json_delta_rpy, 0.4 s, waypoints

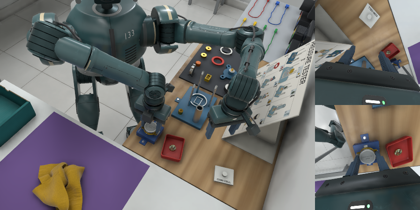R 376 91 47, 0 1 -100, 65 76 0, 46. L 499 280 135, 0 0 -100, 0 -100 0, 70. Base. Camera 857 -72 804, -59 21 -78, 24 97 8

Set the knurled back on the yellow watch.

{"right": {"position": {"x": 0.0, "y": 0.0, "z": 0.1}, "rotation": {"roll": -0.2, "pitch": 0.1, "yaw": -29.6}, "grip": 0.55}, "left": {"position": {"x": 0.2, "y": 0.0, "z": -0.3}, "rotation": {"roll": 0.0, "pitch": 0.0, "yaw": 0.1}}}
